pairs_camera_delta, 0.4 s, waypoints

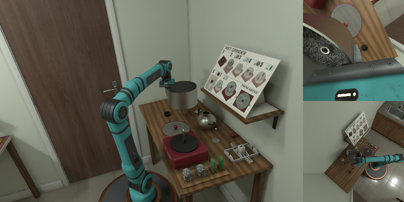R 126 -47 1489, 14 88 46, -96 2 26, 4. Camera 926, -12 -89 -45

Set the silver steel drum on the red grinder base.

position x=+1 y=+53 z=-124 rotation rx=+3.5 ry=+24.2 rz=+11.3 grip=-4
